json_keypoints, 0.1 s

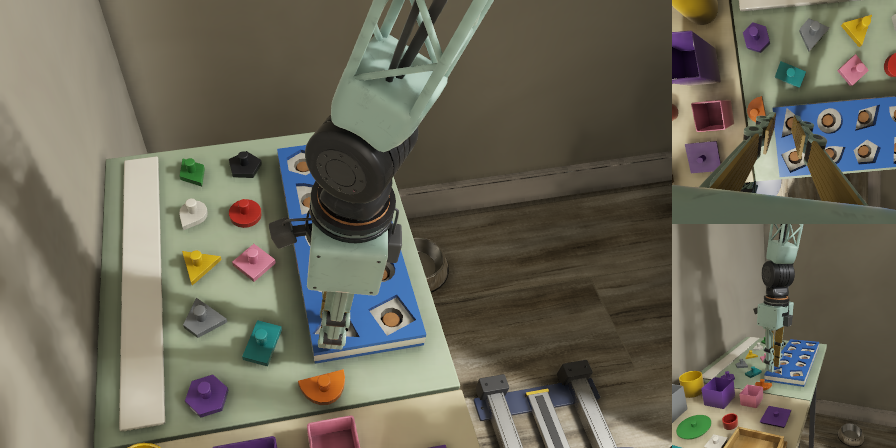R 561 -312 856, 9 -2 -100, -23 -97 0, 34. Camera 639 133 1644, -11 -61 -79, -98 19 0
{"arm": {"points": [550.8, -310.2, 975.7, 567.6, -286.2, 856.3, 555.2, -338.6, 856.2]}}

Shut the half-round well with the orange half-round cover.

{"arm": {"points": [561.9, -292.5, 980.1, 580.0, -270.6, 860.4, 558.3, -319.9, 860.2]}}
